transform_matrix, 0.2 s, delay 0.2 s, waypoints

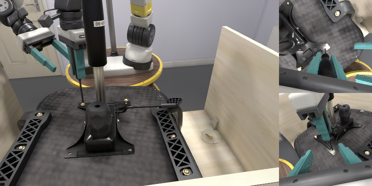R 434 -174 369, 47 68 -57, 82 -57 0, 74. L 494 -112 355, 6 -6 -100, -81 -59 -1, 27. Camera 1071 21 645, -82 10 -56, 13 99 -2
right matrix: 0.325 0.821 0.469 0.434 0.467 -0.571 0.676 -0.174 0.823 -0.001 -0.569 0.369; gripper: 0.074
left matrix: 0.587 -0.808 0.057 0.494 -0.806 -0.589 -0.062 -0.112 0.083 -0.010 -0.996 0.355; gripper: 0.027

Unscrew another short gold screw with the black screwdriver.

right matrix: 0.325 0.821 0.469 0.434 0.467 -0.571 0.675 -0.174 0.822 -0.001 -0.569 0.369
left matrix: -0.187 -0.981 0.059 0.493 -0.981 0.184 -0.059 -0.114 0.047 -0.069 -0.997 0.355; gripper: 0.000
